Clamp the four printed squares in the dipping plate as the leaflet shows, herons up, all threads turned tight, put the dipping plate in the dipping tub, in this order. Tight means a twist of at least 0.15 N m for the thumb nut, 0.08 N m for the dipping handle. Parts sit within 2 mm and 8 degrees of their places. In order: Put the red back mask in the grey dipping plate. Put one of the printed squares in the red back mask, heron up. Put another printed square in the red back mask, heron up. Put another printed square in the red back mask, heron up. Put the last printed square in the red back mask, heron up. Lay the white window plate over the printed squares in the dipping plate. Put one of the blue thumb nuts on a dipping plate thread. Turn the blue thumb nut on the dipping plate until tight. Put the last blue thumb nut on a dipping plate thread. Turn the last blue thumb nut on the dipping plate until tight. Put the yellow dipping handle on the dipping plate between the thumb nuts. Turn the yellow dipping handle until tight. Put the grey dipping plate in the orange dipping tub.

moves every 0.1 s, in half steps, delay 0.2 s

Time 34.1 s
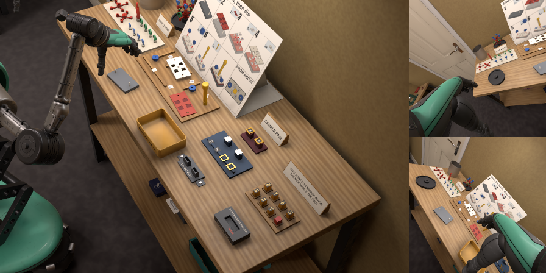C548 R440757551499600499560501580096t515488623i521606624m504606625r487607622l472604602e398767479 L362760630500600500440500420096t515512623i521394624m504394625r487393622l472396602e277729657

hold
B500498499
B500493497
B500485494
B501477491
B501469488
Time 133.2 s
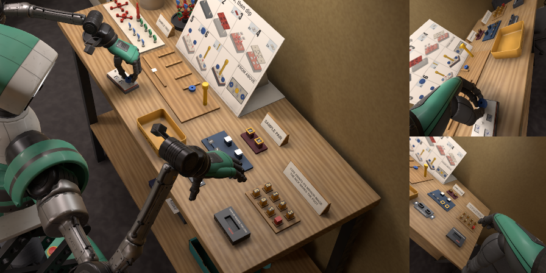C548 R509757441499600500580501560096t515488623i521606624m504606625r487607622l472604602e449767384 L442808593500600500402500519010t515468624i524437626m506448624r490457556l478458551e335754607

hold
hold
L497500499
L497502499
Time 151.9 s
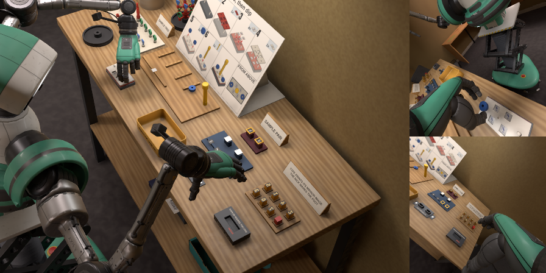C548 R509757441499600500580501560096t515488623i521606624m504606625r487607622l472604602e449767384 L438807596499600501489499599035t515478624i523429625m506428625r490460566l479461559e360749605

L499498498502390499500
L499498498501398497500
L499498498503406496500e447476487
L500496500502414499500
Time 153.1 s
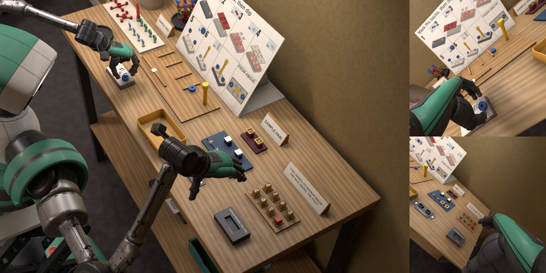C548 R509757442499600500580501560096t515488623i521606624m504606625r487607622l472604602e449767384 L438807596499600499416499446035t515478624i523429625m506428625r490460566l479461559e336745605

L502500499503388501500e611470478
L499502498501390502500e610474470
L500500500502390504500e601478465
L500498500502388504500
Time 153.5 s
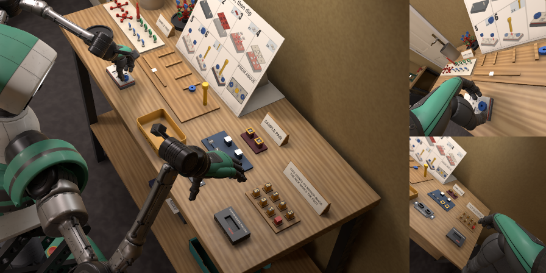C548 R509757441499600500580501560096t515488623i521606624m504606625r487607622l472604602e449767384 L439807596501600499478499402035t515478624i523429625m506428625r490460566l479461559e356739603

L499502498501388502500e581508470
L499502498501390502500e571502467
L499500498501410502500
L499498498501450502500
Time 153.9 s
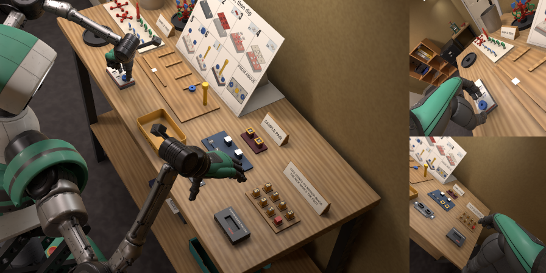C548 R509757441499600500580501560096t515488623i521606624m504606625r487607622l472604602e449767384 L438807596500600500553500415035t515478624i523429625m506428625r490460566l479461559e374738597

hold
hold
hold
L494502501499502498500t500496500i500503500m500505500e492494502
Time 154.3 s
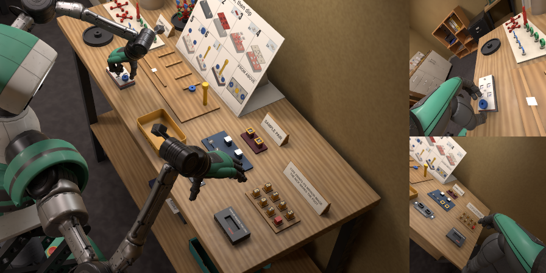C548 R509757441499600500580501560096t515488623i521606624m504606625r487607622l472604602e449767384 L438807596499600500583501445035t515478624i523429625m506428625r490460566l479461559e381738594

L488504499t500490500i500509500m500510500e488492503
L489506501499500498500t500489500i500510500m500510500
L496504500t500497500i500501500m500502499
Lt501489497i499504499m500505498r500500498l500500498
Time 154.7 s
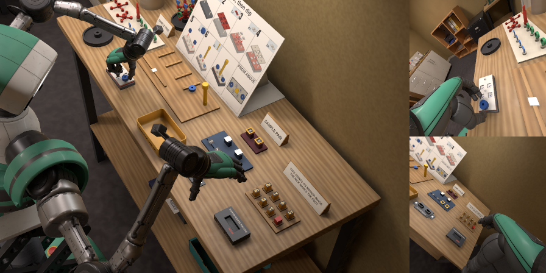C548 R509757441499600500580501560096t515488623i521606624m504606625r487607622l472604602e449767384 L437807596500600500583500444026t515474624i524432625m506433625r490460566l479461559e380737594

L500502500t500499500i500503500m500502500r499500500l500500501
L500508500t500497499i500503500m500502500l501500500
L500514500t501488496i499507498m500506498r500500498l500500498
L500514500t499503501i500499500m500499500r500500501l500500501
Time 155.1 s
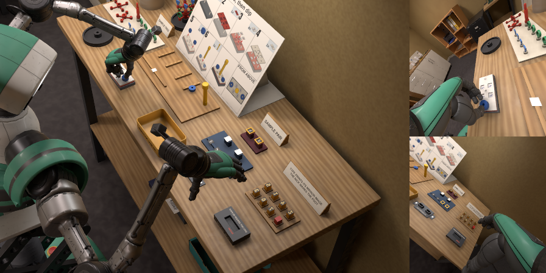C548 R509757441499600500580501560096t515488623i521606624m504606625r487607622l472604602e449767384 L437808596500600500583499444009t516464623i523439625m506440624r490460565l479461559e379738594

L498516501500508500500t500499500i500501500m500501500r500500499l500500499
L496516502498546501500t500498500i500502500r500499499
L497516504498588501500t500497499i500503499m500502499r500500497l501500498e459486515
L497516504498614501500t500496499i500504499m500502499r500500497l501499498e439482520
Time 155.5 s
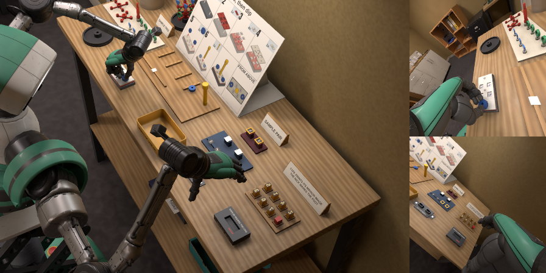C548 R509757441499600500580501560096t515488623i521606624m504606625r487607622l472604602e449767384 L437809595501600500580499440007t516463622i523440625m506442624r490460565l479461558e378738595

L497516504500620500500t501495499l500499498e423488525
L498516505501620502500t501494499i499505499m500503499r500499498l500500498e410500529
L500516504499620503500t501493498r500499498l500500498e394532539
L502516504499620503500t502492497i499505498m500504498r500499498l500499498e385546537
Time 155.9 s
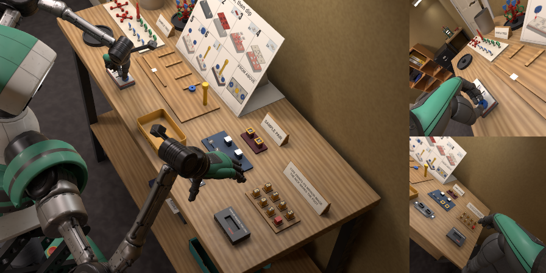C548 R508757441499600500580501560096t515488623i521606624m504606625r487607622l472604602e449767384 L437809596501600500525499403006t515462622i524440625m506442624r490460562l479460556e367734598

L502516504498620501500t502491497i499506498m500505498r500499498e386568530
L501518502500618500500t502489497i499506498r500499498l500499498e391566518
L501518502500614500500t502488496i499507498m500505498r500499498e412552506
L503518501500606500500r500499498l500499498
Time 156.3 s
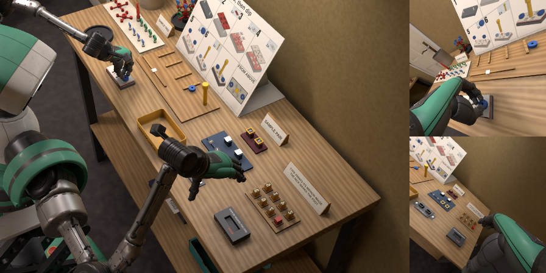C548 R508757441499600500580501560096t515488623i521606624m504606625r487607622l472604602e449767384 L437809597500600499445500417006t515462622i523441624m506442624r490458559l478459554e345742605

L502520499498596501500t502490497i499506499r500499498
L504520498498590501500t501492498i499504499m500504499
L504520498498588501500t501493498m500503499e503526507
Re499500498 L503520496498590501500t501495498i500502499m500502499e518540509
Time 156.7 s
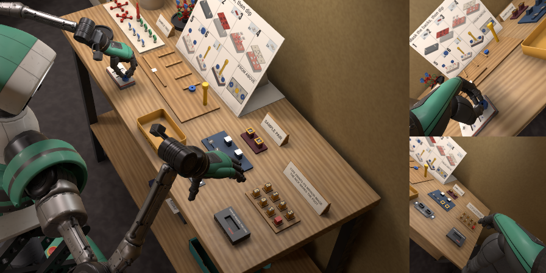C548 R508757441499600500580501560096t515488623i521606624m504606625r487607622l472604602e449767384 L438809597501600500403501476005t515462622i523441624m506442624r490457557l478458552e331750606

L503520496498594501500t501497499i500501500m500500499e532548511
L503520496498604501500
L504520494498612501500t501494498i499502499m500502499
L504520494498618501500t502491497i499504499m500503499
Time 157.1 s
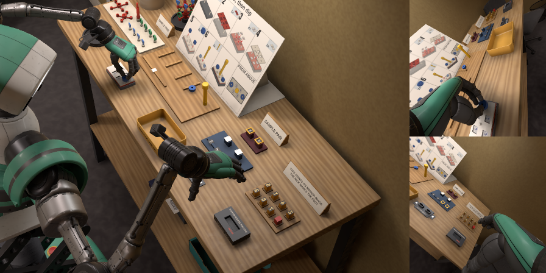C548 R508757441499600500580501560096t515488623i521606624m504606625r487607622l472604602e448767384 L439809597501600500407501537005t515463622i523442624m506443624r490457556l478458551e334756607

L506520493498620501500t502489497m500504499e614514497
L505520491496622502500t502488496i499505498m500504498e617508486
L503520492498620501500e616504478
L503520492498620501500t501489497i500504499e610500470
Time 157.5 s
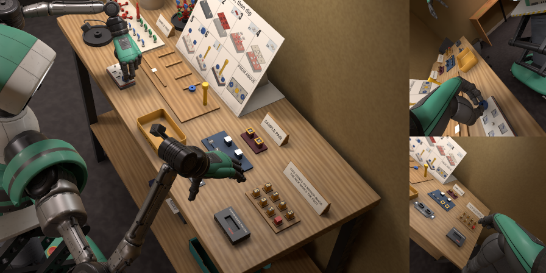C548 R508757441499600500580501560096t515488623i521606624m504606625r487607622l472604602e448767383 L439809596501600500462500593005t515463622i523442624m506444624r490457556l478458551e352759608

L502520490498620501500m500502499e596498465
L502520490499620503500e587498463
L503520492499620503500t500490497i499504499e569484463
L501520493498620501500t499493498i499503499m500499501e551468467
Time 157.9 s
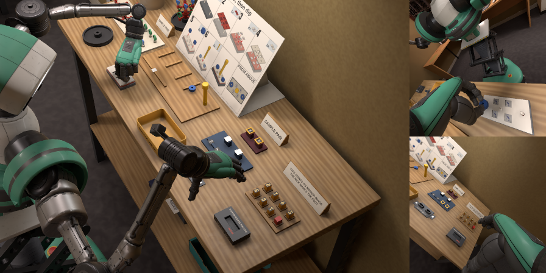C548 R508757441499600500580501560096t515488623i521606624m504606625r487607622l472604602e448767384 L439809595502600500553499585004t517463623i524442624m506446622r490457556l478458551e377757601

L500520496498600501500t499495498i499503499m500498501e533466476
L503520496498556501500t498497499i499502500m500498501e514482487
Lt498498500m500498501
L504520498498504501500t498496499i499503500
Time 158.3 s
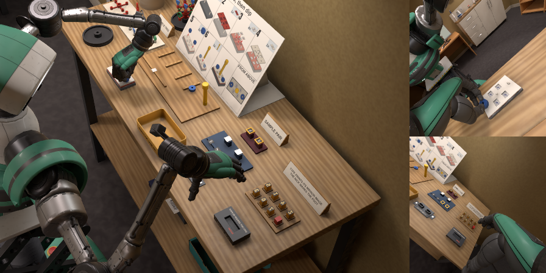C548 R508757441499600500580501560096t515488623i521606624m504606625r487607622l472604602e448767384 L439809594501600500595499532003t518461622i524441624m506445623r490457556l478458551e383752596

Lm500501500
Lt498497499m500500499
L503512496t498498499i500502499m500499500
L504496498t498505500i500498500m500494501r500501502l501502502e498486496
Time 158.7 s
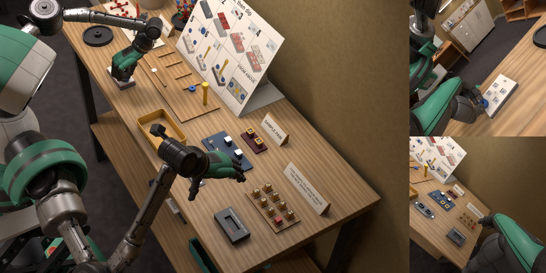C548 R508757441499600500580501560096t515488623i521606624m504606625r487607622l472604602e448767384 L439809594500600501597500524004t518461622i523440624m506444624r490457556l478458551e384751596

L502488499t497512502i500492501m500488502r500502506l501503504e500480496
L499486503t498515502i500490501m500488502r500502508l501502507e498482496
L495494503500480500500e495496503
L497498504500440500500r500501504
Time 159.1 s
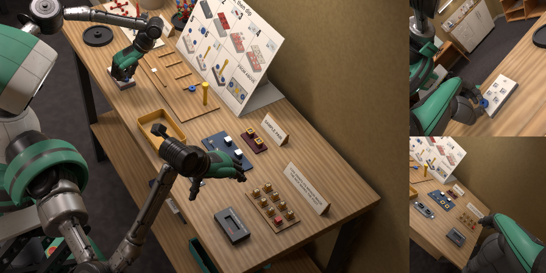C548 R509757441499600500580501560096t515488623i521606624m504606625r487607622l472604602e449767384 L440808594500600500597500524013t516466623i523437625m506438624r490458559l479460553e384749595

L500502504500406500500r500500502l500500502e475514518
L503502505500392500500r500500501
L502502504500390500500e446506530
L499500503500390500500
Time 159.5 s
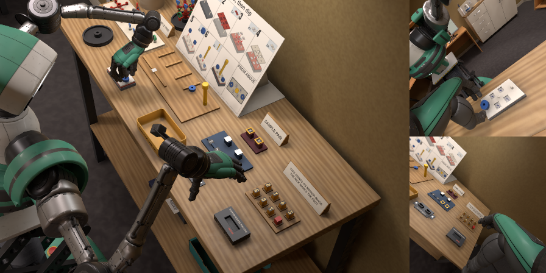C548 R509757441499600500580501560096t515488623i521606624m504606625r487607622l472604602e449767384 L439807594500600500582500557031t515476624i523430625m506430625r490460566l479461559e382749597

L500498504500390500500e413496532
L500500504500390500500
L500500504502390499500
L497498504501390497500
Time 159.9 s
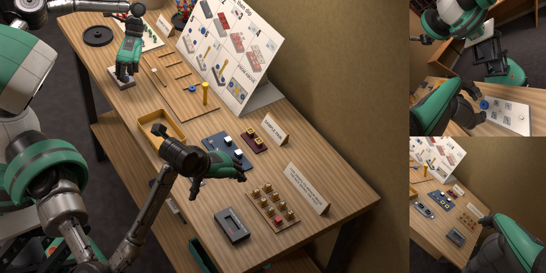C548 R509757441499600500580501560096t515488623i521606624m504606625r487607622l472604602e449767384 L440807595500600500518500598031t515476624i523430625m506430625r490460566l479461560e369750603

L497498504501390497500
L496498502501390497500
L496498502502394499500e415488494
L496498500502402499500
